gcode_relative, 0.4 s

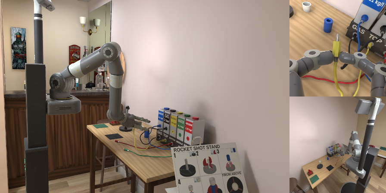R 565 -66 166, 78 42 -45, 54 -83 16, 8, tips 0 -19 158, 30 96 176, 0 12 161, -30 94 176. Base. Camera -171 -1487 622, 48 86 -15, 87 -48 5

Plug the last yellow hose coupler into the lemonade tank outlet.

G91 G1 X72.2 Y-70.7 Z0.3 A-1.4 B5.6 C-19.2 S0.0
M100 (index) 0.0 -0.9 0.6
